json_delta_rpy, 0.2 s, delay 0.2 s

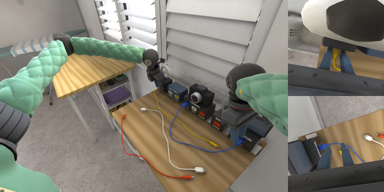R 794 36 134, 4 -20 -98, -98 -21 0, 25. L 700 516 55, 20 6 -98, 29 -96 0, 21. Camera 459 -151 575, 16 76 -64, 95 -30 -12

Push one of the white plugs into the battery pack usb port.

{"left": {"position": {"x": -9.0, "y": -5.8, "z": 7.2}, "rotation": {"roll": 0.0, "pitch": 0.0, "yaw": 5.0}}}
